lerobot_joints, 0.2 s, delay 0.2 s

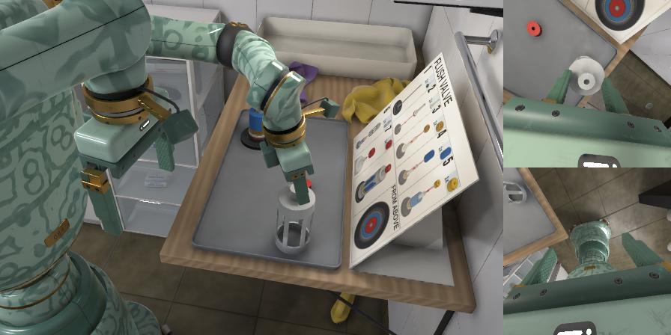R joints 131 21 -96 103 -94 108 -134, 409 -45 1123, 0 0 -100, 0 -100 0, 110. L joints 83 38 -69 101 112 -130 137, 544 209 957, 20 13 -97, 56 -83 0, 52. Torso joints 287. Base. Camera 683 -359 1503, -28 70 -65, 93 38 0
{"right_j1.pos": 131.4, "right_j2.pos": 20.8, "right_j3.pos": -96.3, "right_j4.pos": 103.4, "right_j5.pos": -94.1, "right_j6.pos": 107.6, "right_j7.pos": -133.9, "right_grip.pos": 100, "left_j1.pos": 82.8, "left_j2.pos": 37.6, "left_j3.pos": -68.7, "left_j4.pos": 100.7, "left_j5.pos": 111.7, "left_j6.pos": -129.9, "left_j7.pos": 137.4, "left_grip.pos": 47, "t1.pos": 287.2, "forward.pos": 0.0, "left.pos": 0.0, "turn_left.pos": 0.0}

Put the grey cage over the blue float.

{"right_j1.pos": 131.5, "right_j2.pos": 20.8, "right_j3.pos": -96.3, "right_j4.pos": 103.2, "right_j5.pos": -94.0, "right_j6.pos": 107.7, "right_j7.pos": -134.0, "right_grip.pos": 100, "left_j1.pos": 81.0, "left_j2.pos": 37.6, "left_j3.pos": -68.4, "left_j4.pos": 100.8, "left_j5.pos": 109.1, "left_j6.pos": -128.4, "left_j7.pos": 136.2, "left_grip.pos": 9, "t1.pos": 286.9, "forward.pos": 0.1, "left.pos": 0.0, "turn_left.pos": 0.0}
